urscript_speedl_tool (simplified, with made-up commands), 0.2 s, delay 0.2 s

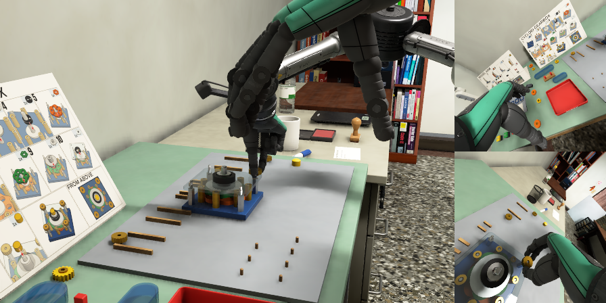R 61 331 1008, -2 100 -1, 26 1 97, 19, tips 14 30 124, 24 64 125, 6 63 124, -9 41 57, -21 41 52. L 74 102 434, 0 100 0, 98 0 -22, 96, tips 15 12 123, 21 -106 124, 4 -106 125, -13 -107 122, -28 -104 102. Base. Camera 408, 0 28 96, 100 -1 0

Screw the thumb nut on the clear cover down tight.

right: speedl(in_tool([-0.003, 0.003, 0.001, -0.02, 0.00, 0.40]), a=5)
right: rq_move(198)
right: set_thumb([0.000, -0.014, 0.000])
right: set_index([-0.001, 0.005, -0.001])
right: set_middle([0.000, 0.005, -0.005])
right: set_ring([0.000, 0.000, 0.000])
right: set_little([0.000, 0.000, 0.000])
left: speedl(in_tool([0.000, 0.000, 0.000, 0.00, 0.00, 0.00]), a=5)
left: rq_move(0)
left: set_thumb([0.000, 0.000, 0.000])
left: set_index([0.000, 0.000, 0.000])
left: set_middle([0.000, 0.000, 0.000])
left: set_ring([0.000, 0.000, 0.000])
left: set_little([0.000, 0.000, 0.000])
set_base([0.000, 0.000, 0.00])
